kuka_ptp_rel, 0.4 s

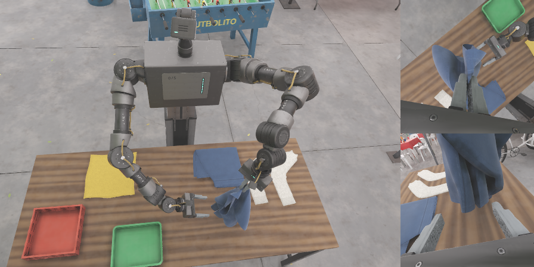R joints 61 12 -110 58 1 31 60, 561 72 968, 2 92 -39, 100 -2 0, 81. L joints 126 23 -128 85 -52 37 -73, 618 182 1319, 9 -26 -96, -79 -61 9, 5. Torso joints 943. Base. Camera 978 -104 2239, -56 13 -82, 12 99 8

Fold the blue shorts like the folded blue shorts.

R: PTP_REL {A1 -3.78, A2 -5.10, A3 2.49, A4 -10.17, A5 2.26, A6 6.84, A7 -1.00}
L: GRIP(2.2)
